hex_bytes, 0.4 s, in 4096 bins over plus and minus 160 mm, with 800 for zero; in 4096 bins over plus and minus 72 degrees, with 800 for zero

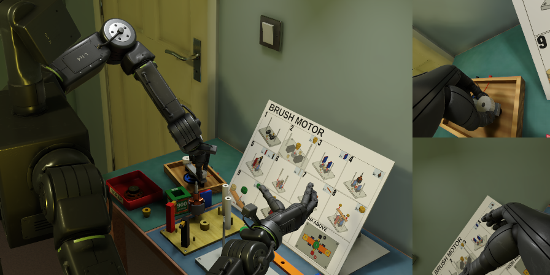R 167 634 1019, -2 -16 99, 100 -1 2, 81, tips 13 -10 103, 18 89 104, 3 90 105, -11 90 102, -24 88 86. L -10 828 1415, -1 100 0, -35 -1 -94, 10, tips 13 -23 104, 13 -55 105, 6 -36 59, -8 -33 53, -17 -33 47. Base. Camera 884, 0 45 89, 100 0 0

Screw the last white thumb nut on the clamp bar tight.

8027F980C8008008000008008008008008008008008008008008008008008008007F78028087FA7FCCC2FFF8008008008008008008017FF7ED8018027EE7F87FF7E8800800800
